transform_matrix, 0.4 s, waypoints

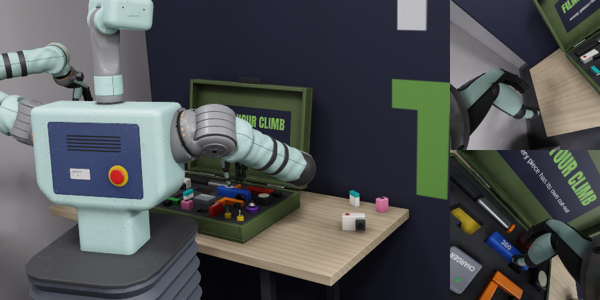R 471 -131 97, -1 0 -100, 95 -32 -1, 32, tips 13 17 105, 18 61 106, 3 62 105. L 415 313 311, 0 0 -100, -100 0 0, 44, tips 13 -11 105, 18 -68 106, 3 -68 106. Base. Camera -1389 -787 780, 90 33 -29, 32 -94 -6
right matrix: 0.318 0.948 -0.012 0.471 0.948 -0.318 0.001 -0.131 -0.003 -0.012 -1.000 0.097; gripper: 0.032; thumb: 0.013 0.017 0.105; index: 0.018 0.061 0.106; middle: 0.003 0.062 0.105
left matrix: -0.003 -1.000 -0.003 0.415 -1.000 0.003 -0.001 0.313 0.001 0.003 -1.000 0.311; gripper: 0.044; thumb: 0.013 -0.011 0.105; index: 0.018 -0.068 0.106; middle: 0.003 -0.068 0.106
base: 0.000 0.000 0.000

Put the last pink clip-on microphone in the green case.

right matrix: 0.417 0.909 -0.012 0.461 0.909 -0.417 0.007 -0.281 0.001 -0.014 -1.000 0.108; gripper: 0.043; thumb: 0.013 0.011 0.105; index: 0.018 0.067 0.106; middle: 0.003 0.068 0.106
left matrix: -0.003 -1.000 -0.002 0.415 -1.000 0.003 0.000 0.312 0.000 0.002 -1.000 0.311; index: 0.018 -0.067 0.106; middle: 0.004 -0.067 0.106
